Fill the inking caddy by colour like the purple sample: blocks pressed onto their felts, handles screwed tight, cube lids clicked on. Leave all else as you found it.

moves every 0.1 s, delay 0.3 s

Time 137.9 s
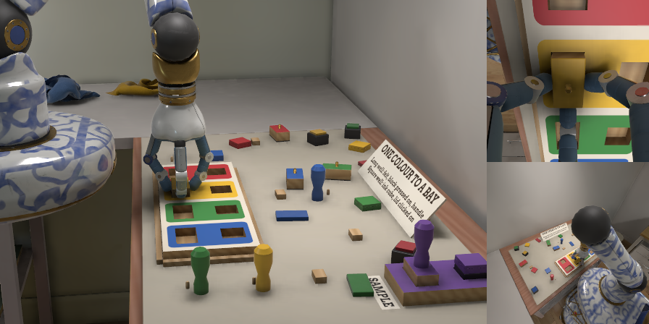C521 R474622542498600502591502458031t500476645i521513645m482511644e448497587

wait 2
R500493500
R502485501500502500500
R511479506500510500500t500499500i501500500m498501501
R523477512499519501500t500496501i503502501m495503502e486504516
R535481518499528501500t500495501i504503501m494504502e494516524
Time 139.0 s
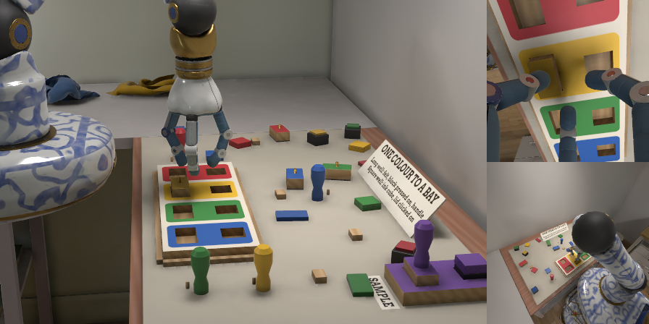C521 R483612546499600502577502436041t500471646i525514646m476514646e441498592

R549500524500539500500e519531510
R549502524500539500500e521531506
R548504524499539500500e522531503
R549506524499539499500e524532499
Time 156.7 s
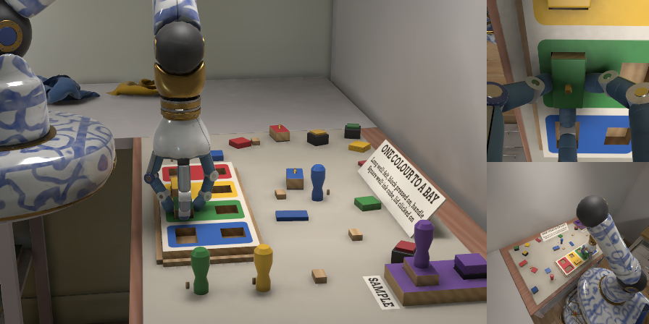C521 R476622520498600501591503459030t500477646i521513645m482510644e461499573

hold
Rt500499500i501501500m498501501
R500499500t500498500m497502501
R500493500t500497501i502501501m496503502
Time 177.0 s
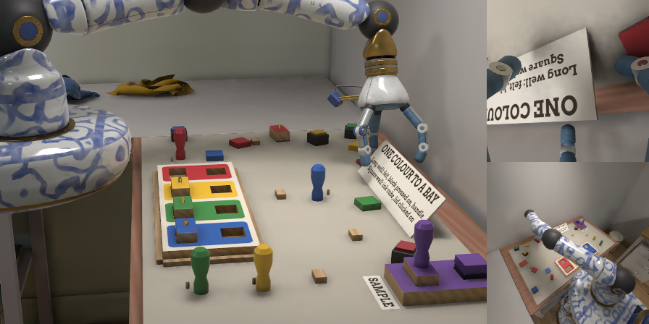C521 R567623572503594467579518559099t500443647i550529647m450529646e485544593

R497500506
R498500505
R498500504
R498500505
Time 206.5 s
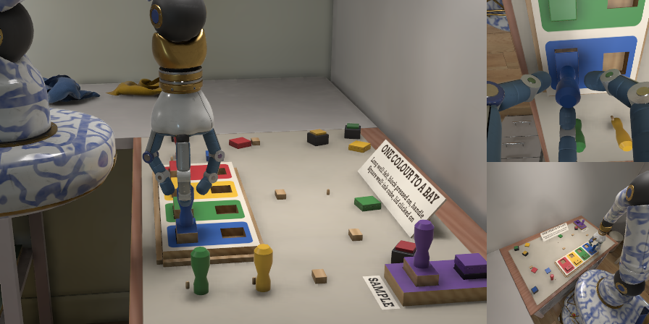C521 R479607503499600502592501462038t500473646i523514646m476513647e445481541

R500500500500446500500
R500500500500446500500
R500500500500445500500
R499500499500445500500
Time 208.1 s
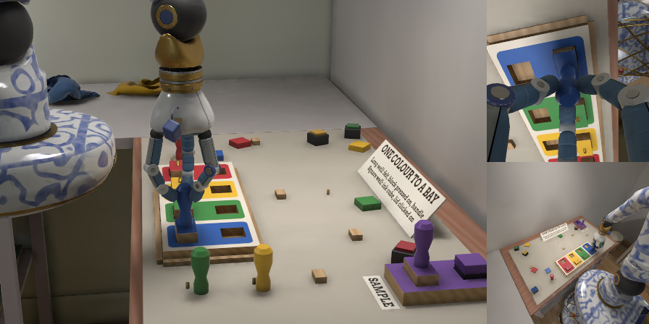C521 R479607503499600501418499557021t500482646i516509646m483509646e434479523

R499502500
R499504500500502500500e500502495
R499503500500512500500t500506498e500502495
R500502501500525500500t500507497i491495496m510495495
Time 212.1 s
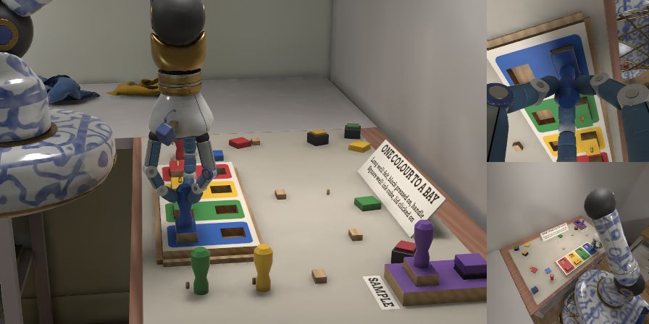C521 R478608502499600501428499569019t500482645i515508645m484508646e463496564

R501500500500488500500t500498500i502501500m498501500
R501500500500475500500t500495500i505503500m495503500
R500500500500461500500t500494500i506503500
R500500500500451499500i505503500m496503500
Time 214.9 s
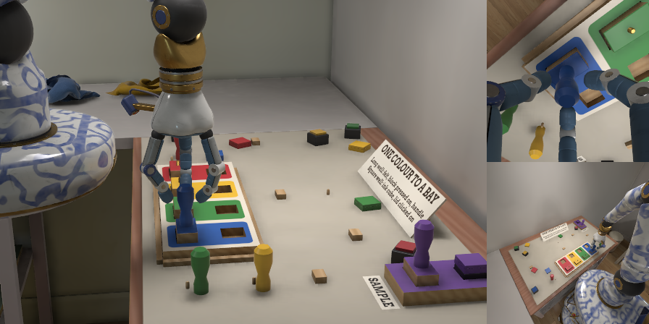C521 R479608503499600502582500558038t500473647i523513647m476513646e439479532

R500500500500445500500
R500500500500445500500t500503500i497499500m502499500
R500500499500445500500t500509500i492496500m507496500
R500499500500448500500t500512500i489494500m510494500
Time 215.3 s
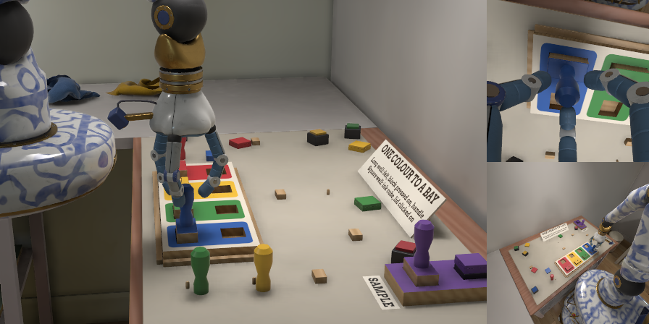C521 R479608503499600502516499599038t500473647i523513647m476513646e437479528

R500499500500456500500t500506500i495497500m510495500
R500500500500467500500t500505500i495497500m505498500
R500500500500481500500t500504498i496497498m504498498
R500500500t500508496i490495494m508496495
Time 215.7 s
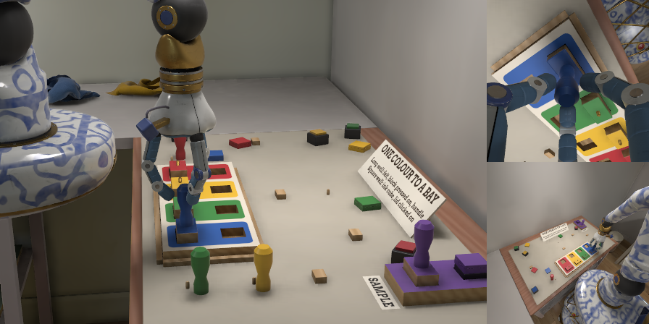C521 R479607503499600502440498580025t500480647i517510647m481511647e434479524

Rt500512494i485492491m513492492
Rm514492492
hold
R500501500t500509496i489493494m511494494
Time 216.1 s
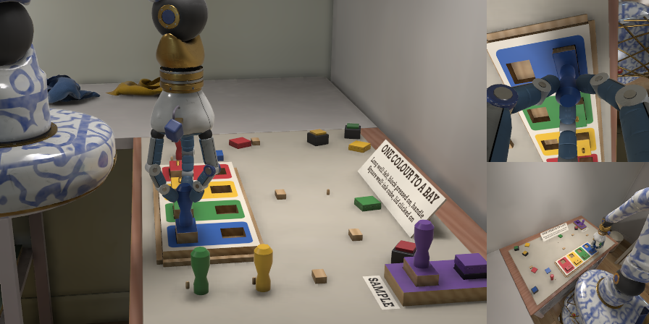C521 R479607503499600502418498557020t500483647i515509647m483510647e434480522

R500503499
R500504499500502500500e500502493
R500503499500509500500t500510495i487493493m512493494e499502493
R500503500500518500500i486493493m513492494
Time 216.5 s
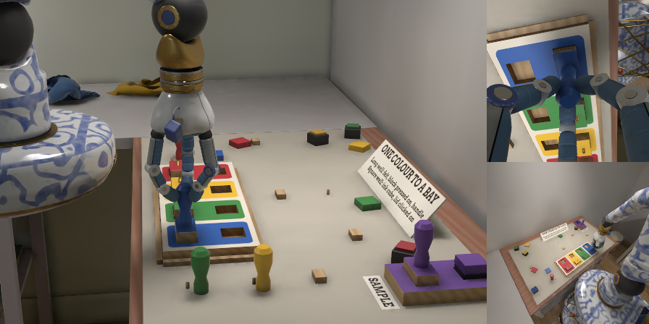C521 R479608503499600502418498557019t500483647i515508646m484509646e434480522

R500503500500527500500t500510495
R499503500500532500500
R499503500500535500500
R499503501500536500500
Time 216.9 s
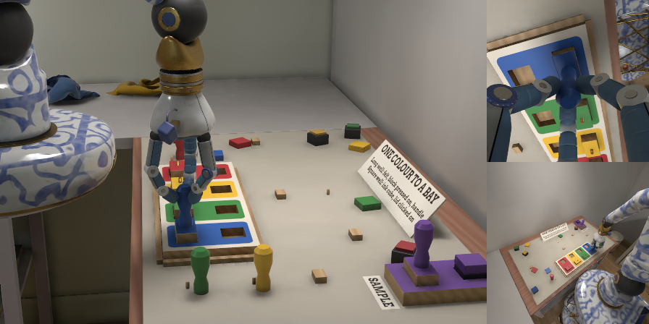C521 R479608503499600501426498567019t500484646i515508646m484509646e433480521

R500503501500539500500
R500502501500540500500
R500502501500541500500
R500503501500541500500
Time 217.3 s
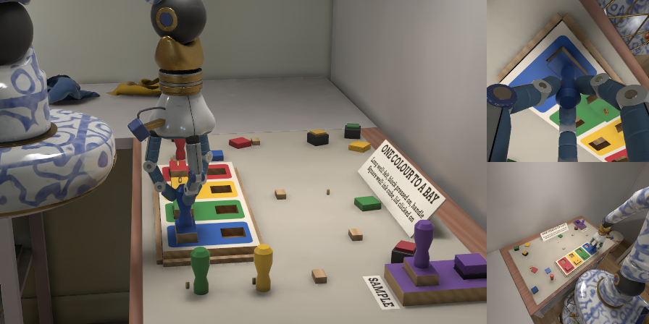C521 R479608503499600501466498594019t500484646i515508646m484509646e435480523

R500503501500541500500
R499503501500541500500
R500503501500541500500
R500503501501541500500
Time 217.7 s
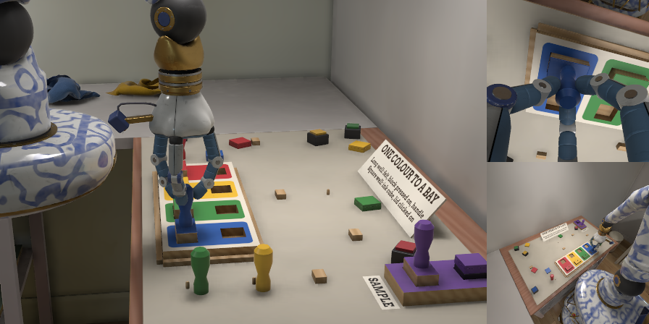C521 R479608503499600501524499597019t500483646i515508646m484509646e436479526

R500503501501541500500
R500503501500542500500
R500503501500541500500
R500503501501541500500
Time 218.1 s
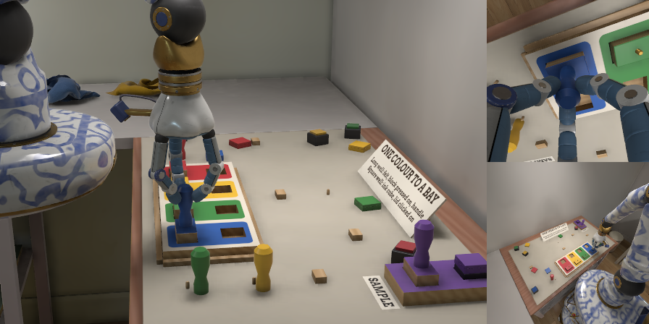C521 R478608503499600501574500567019t500483646i515508646m484509646e438479529

R500503501501541500500
R501502501500542501500
R501502501500541501500
R501503501501541500500e509503510
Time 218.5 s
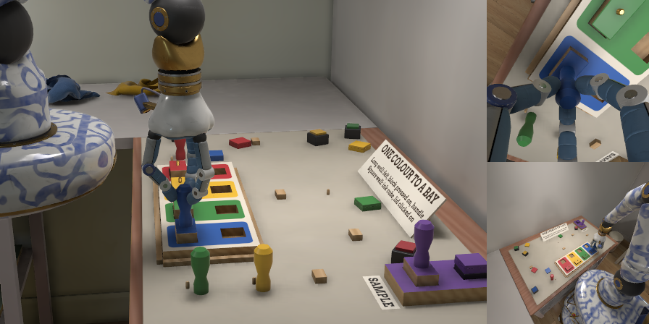C521 R478608503500600501599500514019t500483646i515508646m483509646e440480532

R500503501501541500500
R501502501500542500500
R501503501500542500500
R501503501501541500500
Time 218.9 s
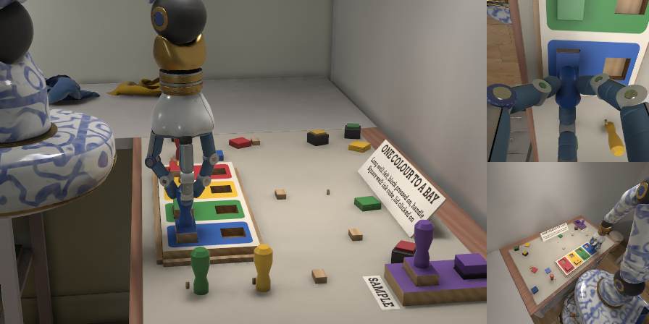C521 R479608503499600501589501455019t500483646i515508646m483509646e442480535

R501502501501541500500
R501503500500541501500
R501503500500541501500
R501502500501541500500
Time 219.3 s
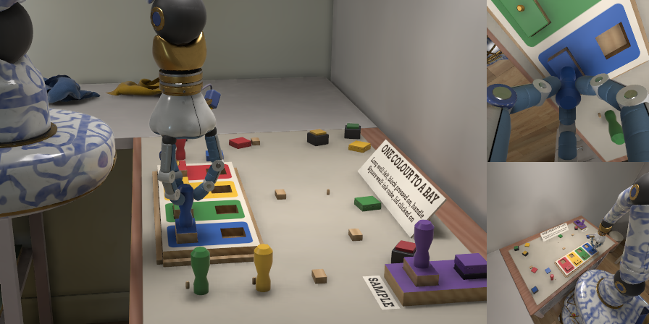C521 R479608503499600501548501412019t500484646i514509646m483509646e444481539

R500502500501542500500
R500503500500542500500
R501503500500541500500
R500502500500541500500
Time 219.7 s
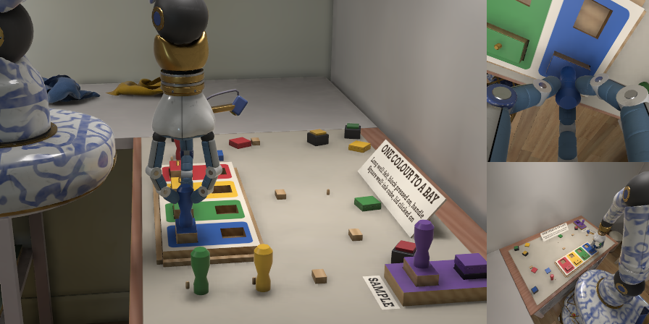C521 R479608503499600501491501400019t500484646i514509646m483509646e447482543

R500502500501541500500
R501503500501541500500
R500503500500541501500
R500502500500541501500
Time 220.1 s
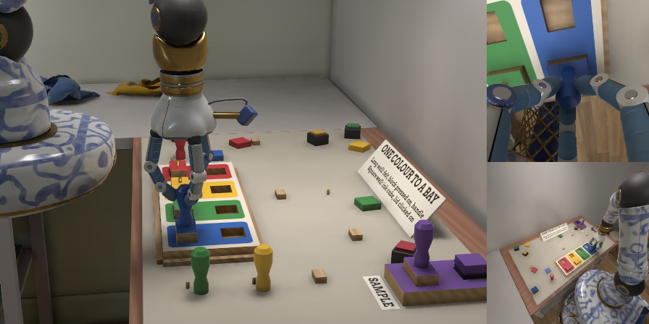C521 R479608502499600501436500423019t500483646i515509646m484509646e450484547

R500502500500541500500e512510514
R500503500500541500500
R500502501501541500500
R500502500501541501500
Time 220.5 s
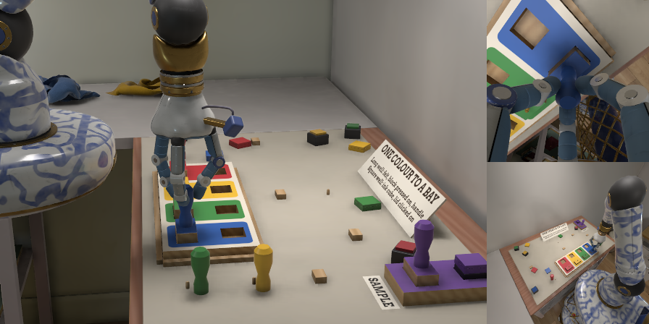C521 R479608502499600501404499473019t500483646i515509646m484509646e454486552

R499503500500542501500
R500502501500539501500e512513515
R500502501500532500500e512514515
R500503500500523500500
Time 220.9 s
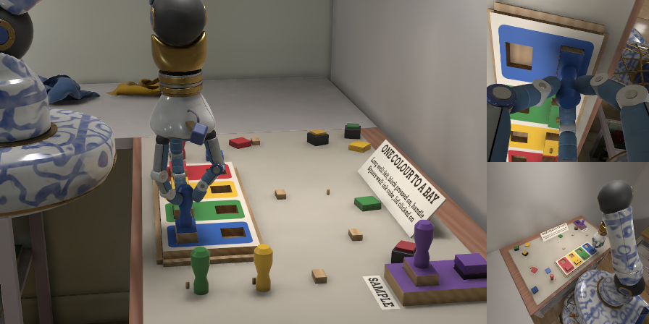C521 R479608502499600502405499531019t500483646i515508646m484509646e458490557

R500502501500513500500
R500502500
hold
hold
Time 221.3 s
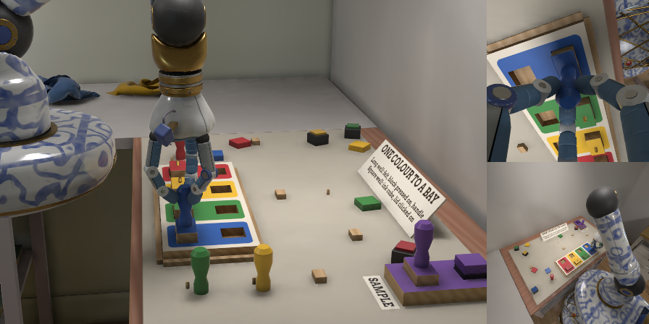C521 R478608502499600501429499570019t500483646i515508646m484509646e462495563

R500500501t500507497i491496496m509495495
R500498501t500502499i498499499m502499499
R500498501t500499500i501500500m499500500
R500499501500498500500t500499500i501500500m499500500
R500500501500488500500t500498500i501501500m499501500
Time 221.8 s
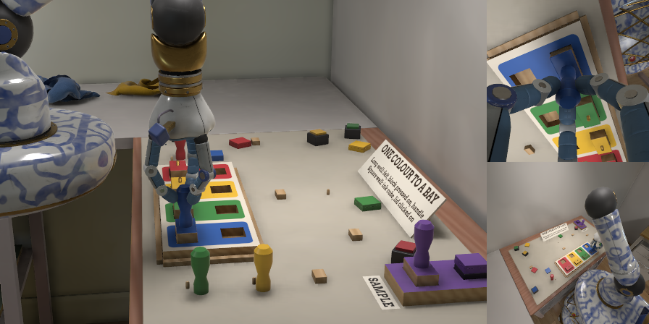C521 R478608502499600501432499573019t500483646i515508646m484509646e462495563

R500500500500475500500t500498500i502501500m498501500
R500499499500461499500t500492500i506504500m494504500
R501500500500451499500i506504500
R501500500500446499500i505503500m497503500
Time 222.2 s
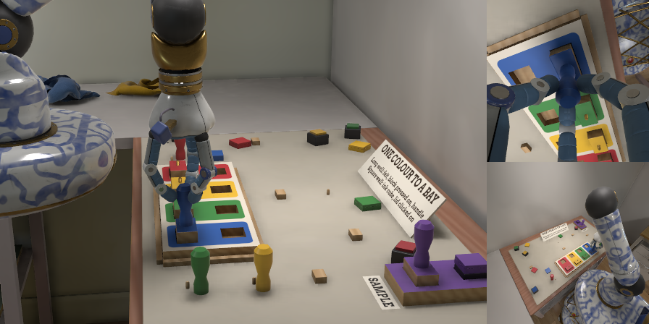C521 R478608502499600501427498568023t500481646i517509647m482510646e461494563

R500500500499445499500m499501500
R500499500499445499500
R500499500500446500500
R500500500500446500500
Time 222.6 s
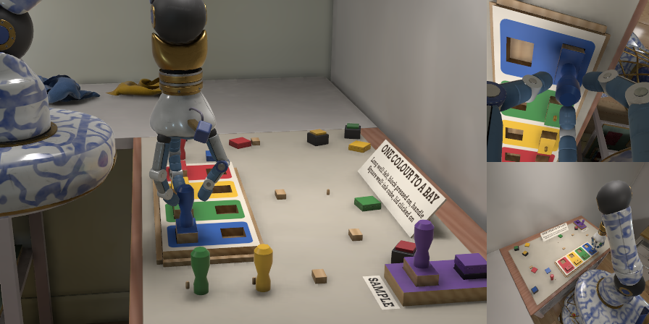C521 R479608502499600502400499508036t500474646i522513646m477513646e457489556

R500500500500446499500
R500500500500445499500
R500500500499445499500
R500500500499445499500
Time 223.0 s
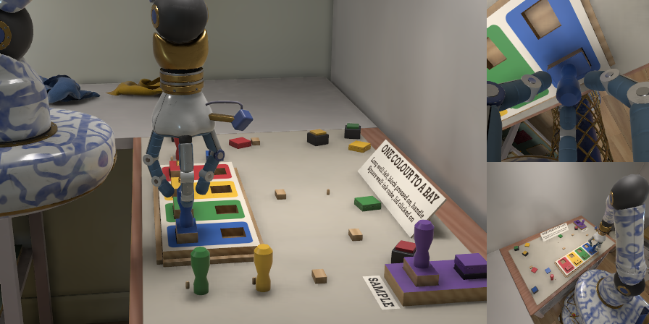C521 R479608502499600502425500434038t500473646i523513647m477514646e452484549

R500499501500445500500
R500499500500445500500
R500500500500445500500
R499500500500446500500
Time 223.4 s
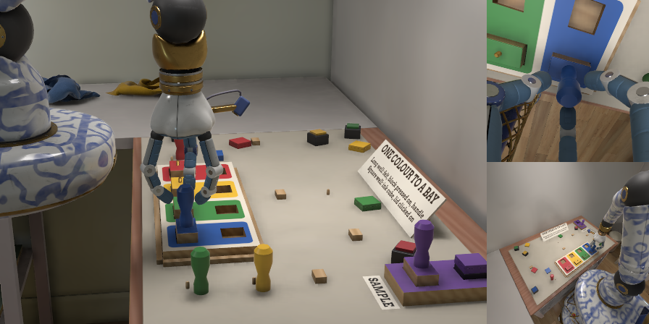C521 R479608503500600501496501400038t500473646i523513647m477513646e447482543

R500500500500446500500
R500500500500446500500
R500500500500446500500
R499500500500445500500
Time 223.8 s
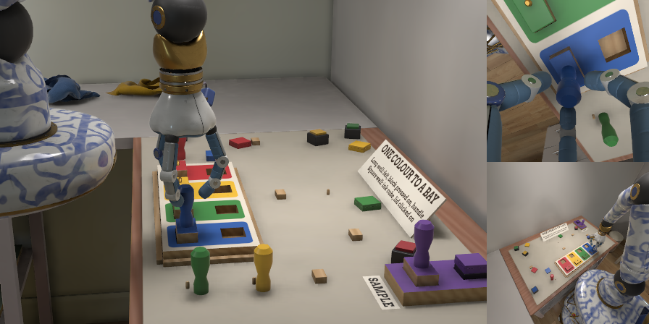C521 R479608503499600501570502428038t500473646i523513647m477513646e444480538

R499500500500445500500
R500500500500446500500
R500500500500445499500
R500499499500445499500
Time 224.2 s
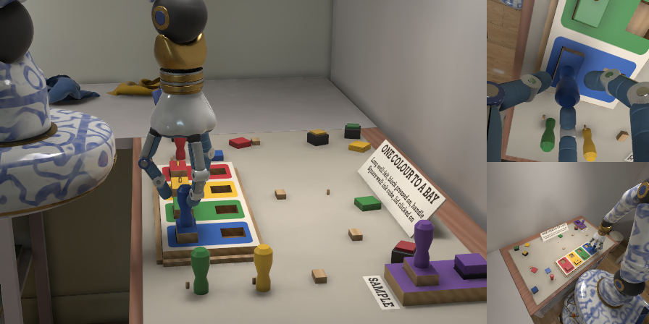C521 R479608503499600502600501501038t500473646i523513647m477513646e441480533

R499499499499445500500
R500500499499445500500
R500500500500446500500
R500500500500446500500
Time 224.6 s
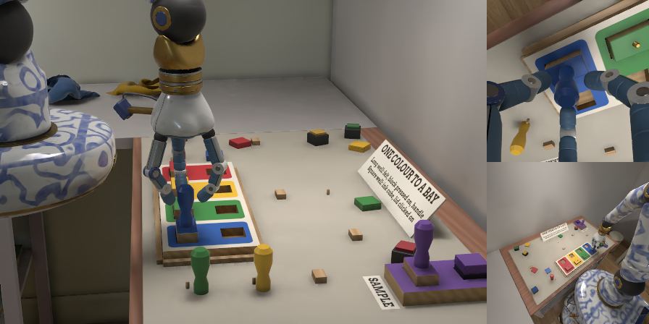C521 R479608503499600502569499573038t500473646i523513647m477513646e438479529

R500500500500446500500t500502500i498499500m502499500
R500500500500446500500t500508500i493496500m507496500
R500500500500447500500t500511500i490494500m510494500
R500500499500455500500t500504500i497498500m503498500
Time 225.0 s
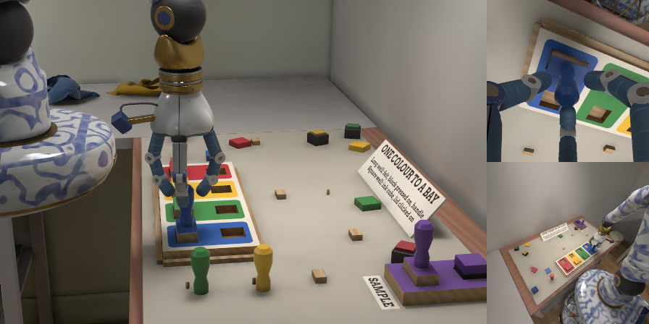C521 R479608503499600502494498600038t500473646i523513647m477513646e436479526

R500500500500467500500t500504498i494496497m506497497
R500500500500482500500t500507497i490494495m510495495
Rt500510495i487492493m513493493
Rt500506497i492496496m508496496
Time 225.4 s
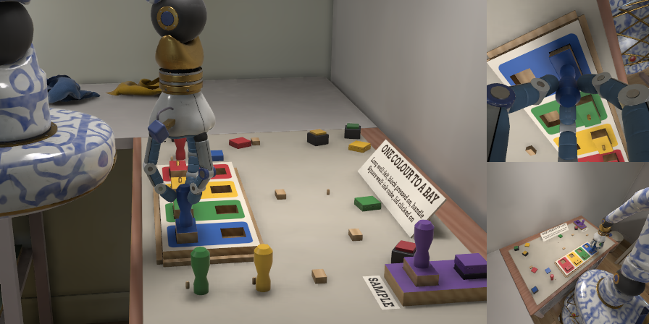C521 R479608503499600502428498569022t500481647i517510647m483510647e434480522

Rt500505498
hold
R500502500e499502496
R500504500500501500500e500503493
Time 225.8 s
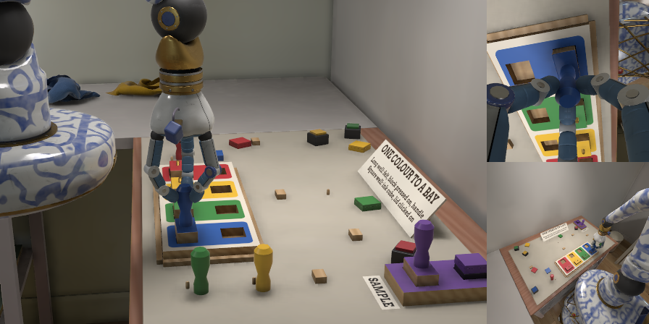C521 R479608503499600502418499557020t500482645i515509646m484509646e433480521

R499503500500509500500e500502495
R499503500500518500500t500507497i491495496m509495496
R500502500500529500500t500508497i490494496m510494496
R500502500500536500500t500509496i489494495m511494495
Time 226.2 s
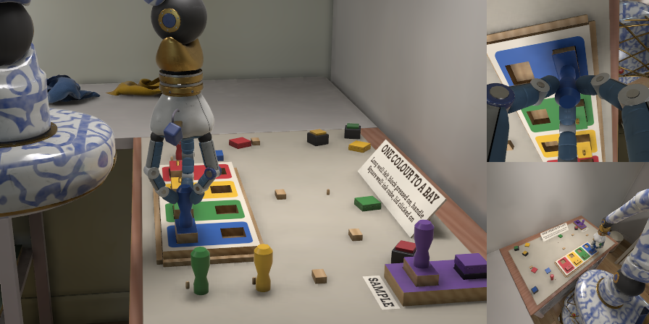C521 R479608503500600502419499558020t500482646i515509645m484509645e433480519

R499502500500540500500
R499502501500541500500
R500502501500541500500
R500502501500540500500
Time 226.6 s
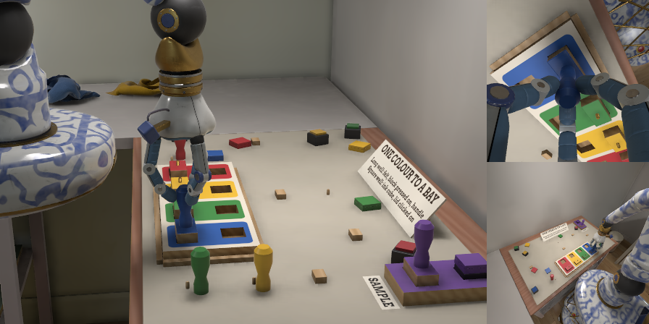C521 R479608503500600501451499587019t500482645i515508645m484509645e434480521

R499502501500541500500
R499502501501541500500
R500502501501541500500
R500502501500540500500
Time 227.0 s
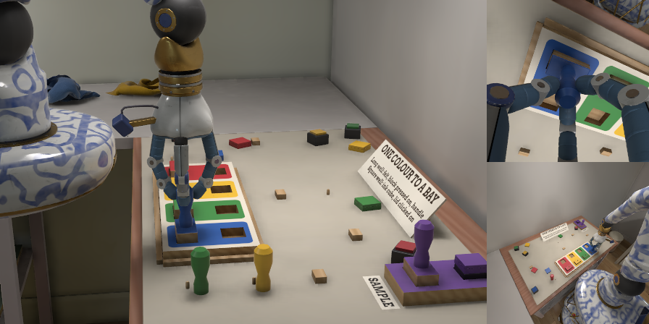C521 R479608503500600501508499600019t500482645i515508645m484509645e435480524

R500502501500540501500
R500502501500541500500
R500502501500541500500
R500502501501540500500
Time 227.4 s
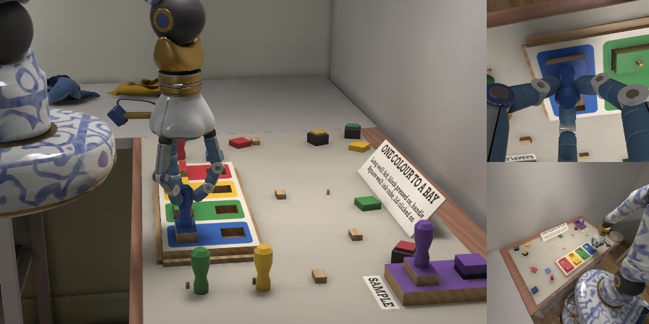C521 R479609503500600501562499579019t500482645i515508645m484509645e437479527

R500502501501540500500i487496494m510492495
R500502501500541500500
R501502502500541500500
R501502501501539500500i486499495m508489495
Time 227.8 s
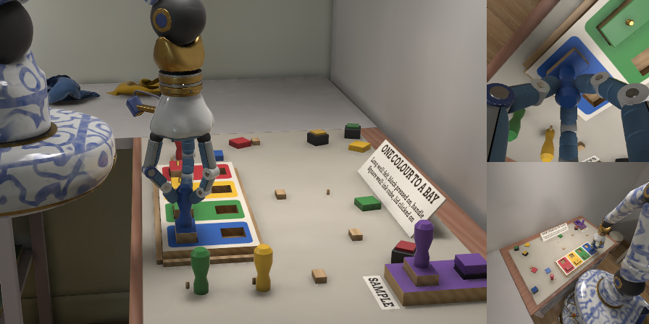C521 R479609503499600502595500531019t500483645i516507645m485510645e439480529

R500502500501530500500i487501495m507486494
R500500500499488500500i487504496m506484495
Ri487506496m505482494
hold
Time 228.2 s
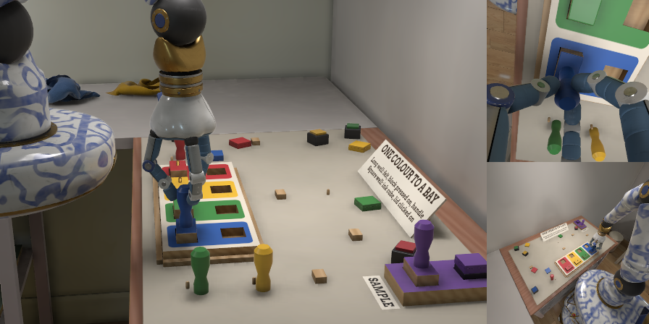C521 R479609503500600502597501476018t500483645i515503644m487514645e441480532

Ri491502497
hold
Rt500513494i488498495m514482490
R500503502i487498494m514481489
R500504503501503500500t500514493m514480489
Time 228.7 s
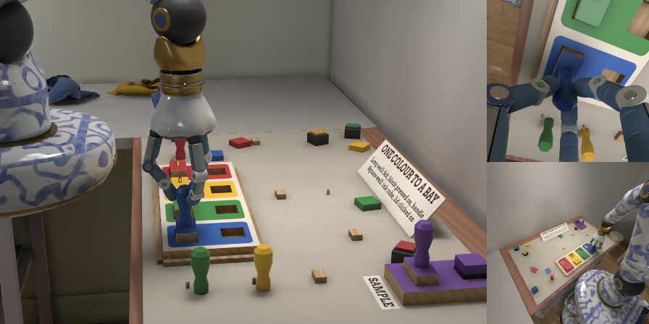C521 R479609503500600500600500493019t500482646i512508644m484511646e440480532

R500504502501508500500
R500503501501511501500
R500503501500513501500
R500503501500512500500i488500495m512479490
R500500500500499500500
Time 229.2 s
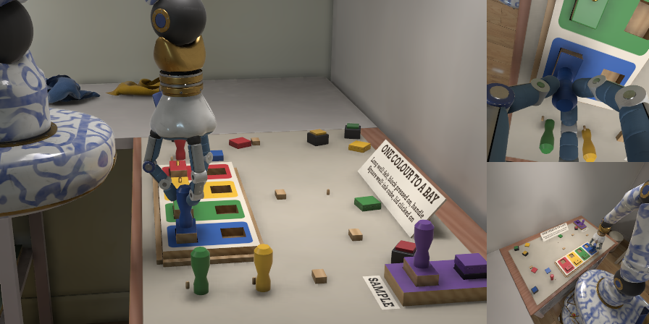C521 R479609504500600501599500488018t500482646i512507644m484511645e440480532

hold
hold
hold
Rt500515492i488501495
